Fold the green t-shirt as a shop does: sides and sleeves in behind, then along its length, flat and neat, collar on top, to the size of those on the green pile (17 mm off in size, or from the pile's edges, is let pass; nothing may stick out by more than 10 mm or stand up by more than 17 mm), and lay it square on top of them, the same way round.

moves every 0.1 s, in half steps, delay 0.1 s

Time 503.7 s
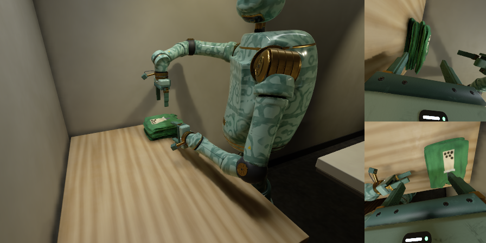C523 R474581499500600501457500590110e512513560 L488615484446514583492401512083e554594378

hold
hold
R499502511499500498489
R498504523499500498477
R497506536
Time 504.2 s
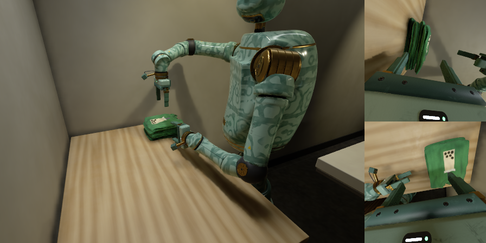C523 R473581500501600500457500590105e512513560 L488615484446514583492401512083e554594378

R495508545502500499489
R495512551504500499500
R494514555504500499489
R493516560503500497500
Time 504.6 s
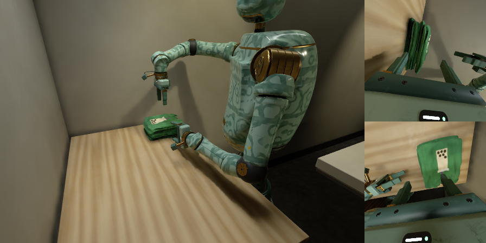C523 R472583508501600501457500590076e515514564 L488615484446514583492401512083e554594378

R493520562503500497488
R494522564503500497500
R494526564503500497489
R495528561503500497500
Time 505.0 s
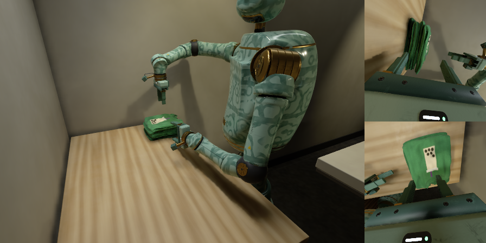C523 R470588523504600504457498590042e520516570 L488615484446514583492401512083e554594378

R497530559503500497488
R497530552506500498500
R498532548506500498489
R499536544505500497500
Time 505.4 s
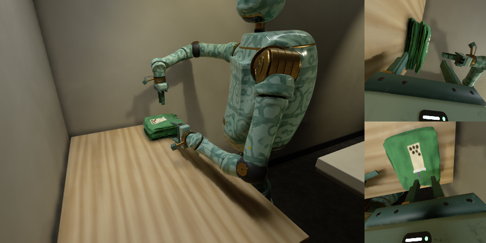C523 R470593533506600506457497590030e522518573 L488615484446514583492401512083e554594378

R500536539
R500534531503500497500
R501534527
R501534520504500499500
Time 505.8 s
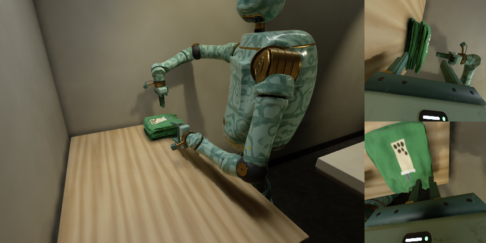C523 R469601541508599508457496590019e523521573 L488615484446514583492401512083e554594378

R503532518504500499500
R504528514
R503524510502500499500
R504520507501500498500
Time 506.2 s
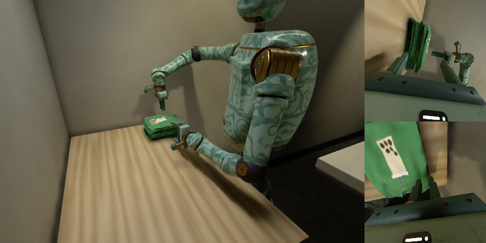C523 R470608546509599510457495590019e522525573 L487615484446514583492401512083e554594378

R503514503
R502508501502500499500
R500502500
hold
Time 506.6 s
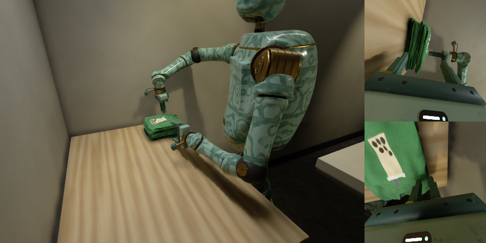C523 R470611546510599511457494590019e522526572 L487615484446514583492401512083e554594378

hold
hold
R500504500
R500508500
R502512499
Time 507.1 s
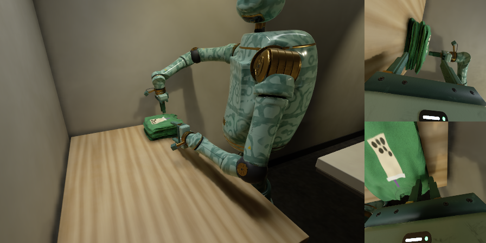C523 R470611546510599512457494590019e522526572 L488615484446514583492401512083e554594378

R502510499
R502510499
R500512500
R499512498
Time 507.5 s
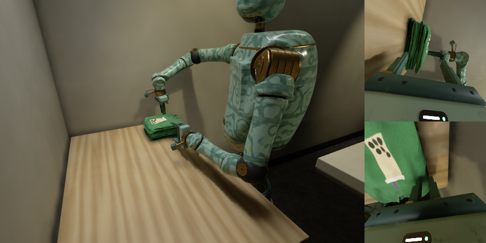C523 R470614546510599512457494590019e522528572 L488615484446514583492401512083e554594378

R499512498
R502510499
R502510499
R502510499
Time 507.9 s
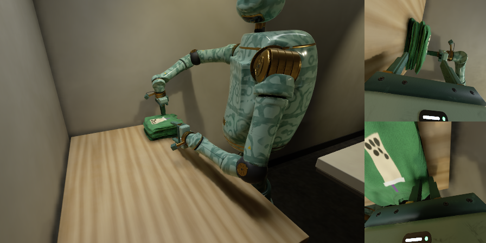C523 R470616546510599512457494590019e521529571 L487615484446514583492401512083e554594378

R500508500
R500506500
R500506500
R500506500
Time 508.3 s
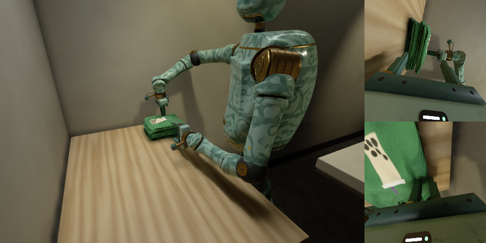C523 R470618546510599512457494590019e521530571 L488615484446514583492401512083e554594378

R500504500
R500504500
R500506500
R500506500
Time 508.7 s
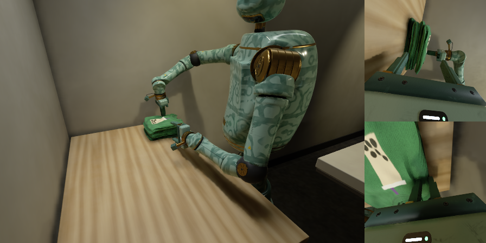C523 R470619546510599512457494590019e521531570 L488615484446514583492401512083e554594378

R502506499
R502506499
R501506502
R501508502
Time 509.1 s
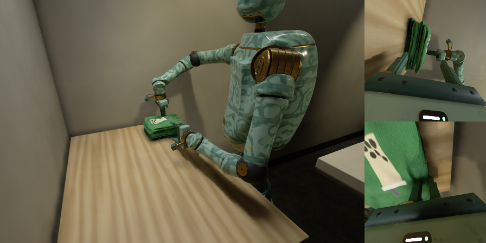C523 R470620546510599512457494590018e521531570 L488615484446514583492401512083e554594378

hold
R500500500
hold
hold
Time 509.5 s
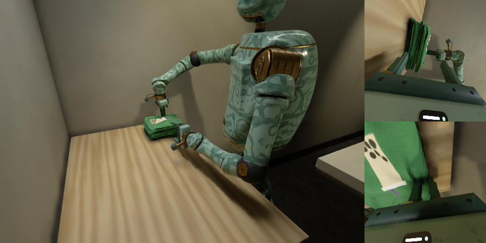C523 R470620546510599511457494590019e521531570 L488615484446514583492401512083e554594378

hold
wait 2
R502504501
R502506501
R502508499
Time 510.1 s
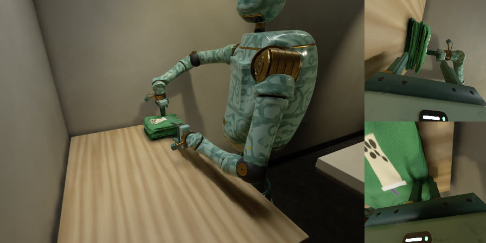C523 R470620546510599511457494590019e521531570 L488615484446514583492401512083e554594378

hold
hold
R502508501
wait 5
R502504501
R502500501
R502492501
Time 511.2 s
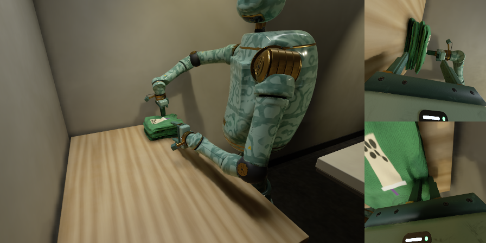C523 R470620546510599511457494590019e521531570 L488615484446514583492401512083e554594378

R500484500
R500474500
R500466500500500500509
R499466498498500501500
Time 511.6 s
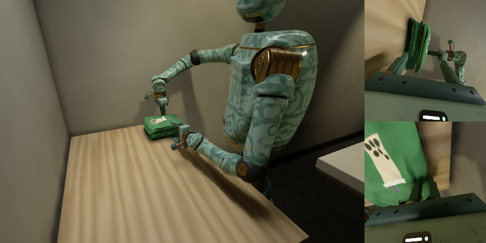C523 R470616546510599512457494590023e521529571 L487615484446514583492401512083e554594378

R495468495497500503511
R492468494497500503500
R492466492497500503512
R489464490497500503500
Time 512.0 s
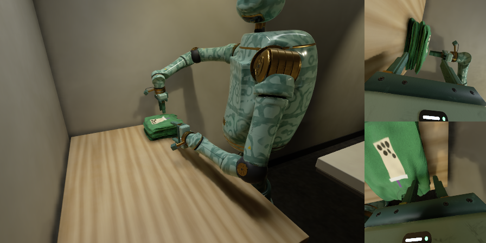C523 R469609545508599510457495590050e522526572 L487615484446514583492401512083e554594378

R487462491497500503514
R485458489495500503500
R485458489495500503513
R484458488495500503500
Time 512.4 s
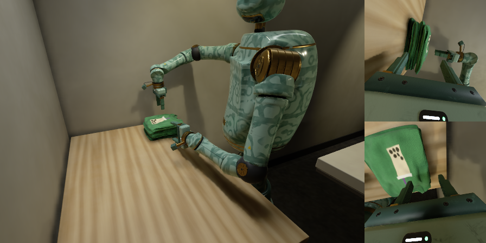C523 R465600543505600506457497590078e523522573 L488615484446514583492401512083e554594378

R484460486495500503512
R482460486497500505500
R482460486497500505511
R482462486497500503500
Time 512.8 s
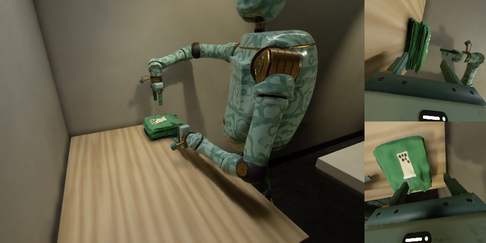C523 R462592540502600503457498590101e522518572 L487615484446514583492401512083e554594378

R482464486495500503509
R484468488
R485472489497500503500
R490482492
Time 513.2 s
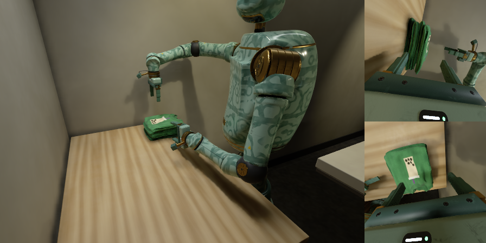C523 R459586538501600501457500590110e521516571 L488615484446514583492401512083e554594378

R497492497
hold
hold
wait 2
R504500493 L503496495500500500504
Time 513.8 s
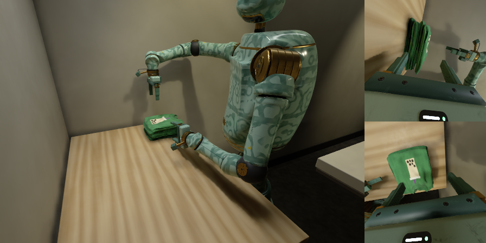C523 R458584537500600500457500590110e521515571 L488615484446514583492401512083e554594378

R509498485 L508492490498500499510
R514496476 L512488484498502499500
R517496469 L513486480496502499508
R520496464 L517484477496502499500
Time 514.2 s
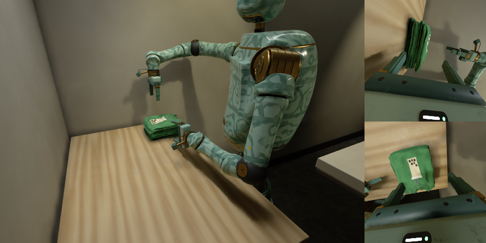C523 R459584534500600500457500590110e521515571 L489614482446516583491401513093e553593375

R519496462 L517482477496502499506
R519496462 L517482477497504497500
R518496466 L515482479497504497504
R516496473 L512486482498502499500
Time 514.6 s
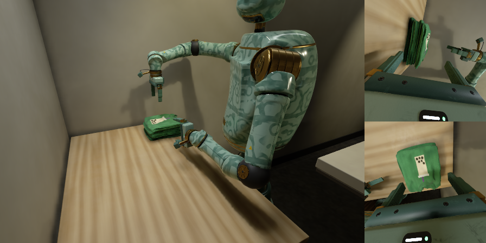C523 R463583527500600500457500590110e520515570 L492610478448519583490402516107e551590367

R511496480 L509490487
R506498490 L507494494
hold
hold
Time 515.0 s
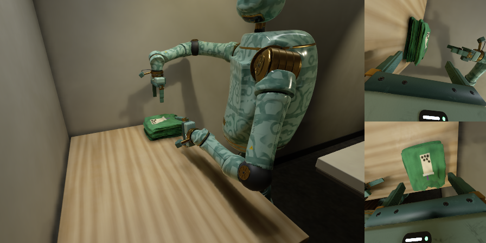C523 R465583523500600500457500590110e519514569 L494608475449520583489402517110e551588363

R502500499
hold
R503496497
R505488497
R511478493
